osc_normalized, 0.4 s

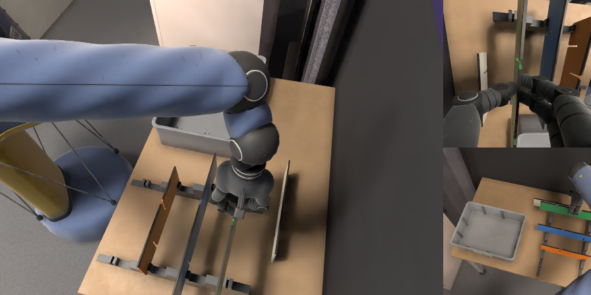R 511 -820 262, -6 5 -100, -76 65 7, 0, tips 0 -10 174, 15 10 176, -15 10 176. Base. Camera 362 -1062 928, 23 50 -83, 89 -45 -2

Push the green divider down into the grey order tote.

[0.022, 0.540, 0.122, 0.008, -0.003, -0.001, 1.00, 0.000, 0.000, 0.000, 0.000, 0.000, 0.000, 0.000, 0.000, 0.000, 0.000, 0.000, 0.000]
